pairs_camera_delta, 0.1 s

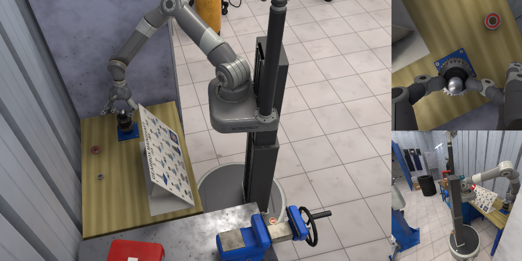R -380 -83 1914, -3 83 56, -95 -19 24, 33, tips 0 -31 158, 30 103 173, 0 25 160, -30 95 176. Base. Camera 1513, -6 -65 -76

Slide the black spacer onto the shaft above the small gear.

position x=+0 y=+0 z=+0 rotation rx=+0.1 ry=+0.0 rz=+0.1 grip=-15 thumb thumb_x=+0 thumb_y=+7 thumb_z=-3 index index_x=+0 index_y=+5 index_z=-3 middle middle_x=+0 middle_y=-10 middle_z=-4 ring ring_x=+0 ring_y=+0 ring_z=+0 | base forward=+0 left=+0 turn_left=+0.0
